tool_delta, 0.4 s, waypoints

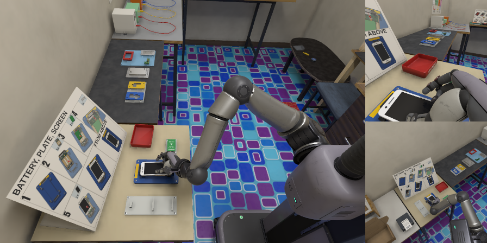R -64 745 409, -72 69 -2, -2 1 100, 25, tips 13 14 105, 13 66 105, 5 37 62, -8 34 55. Base. Camera 802, 3 76 65, 100 -4 0

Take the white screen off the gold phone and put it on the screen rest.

R492500507500500500507t500494500i500504500m500499500r500500500 B500500500
